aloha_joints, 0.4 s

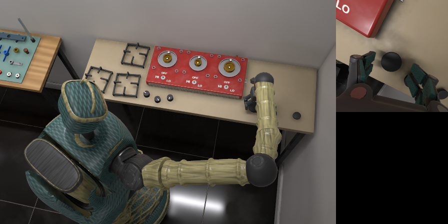R joints 134 53 34 102 -68 -69 -10, 728 -415 868, 0 -1 -100, 67 -74 0, 88. Torso joints 507. Base. Camera -60 -636 2482, 27 31 -91, 63 -77 -8
[2.341, 0.923, 0.593, 1.779, -1.189, -1.203, -0.173, 0.79, 0.507, 0.000, 0.000, 0.000]

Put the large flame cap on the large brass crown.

[2.318, 0.917, 0.579, 1.788, -1.203, -1.165, -0.163, 0.67, 0.507, 0.000, 0.000, 0.000]
